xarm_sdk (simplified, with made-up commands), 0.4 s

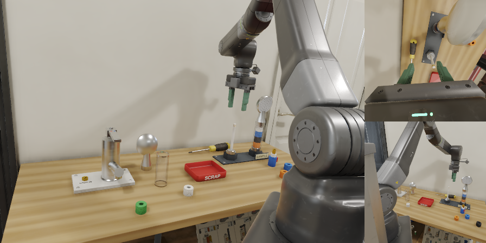R 420 -514 214, -1 0 -100, -95 30 1, 56. Base. Camera 91 495 415, 48 -84 -26, -85 -51 8
arm.set_servo_cartesian([420.4, -513.9, 214.4, 179.6, -0.1, -107.4])
arm.set_gripper_position(430)
base.move(0.0, 0.0, 0.0)

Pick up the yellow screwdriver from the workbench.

arm.set_servo_cartesian([471.1, -530.7, 144.4, 180.1, 0.0, -120.8])
base.move(-0.1, 0.0, 0.0)
